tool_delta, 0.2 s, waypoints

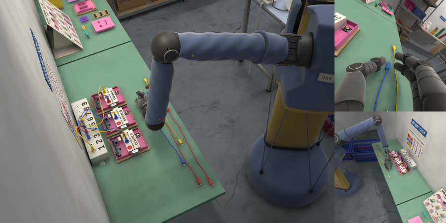R -228 1327 1217, -17 40 90, 84 -42 35, 20, tips 0 -22 177, 15 20 179, -15 21 178. Base. Camera 1375, -6 78 63, 100 8 0

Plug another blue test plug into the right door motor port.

R493501504500500500495t500503498i500497499m500497498 B500500500
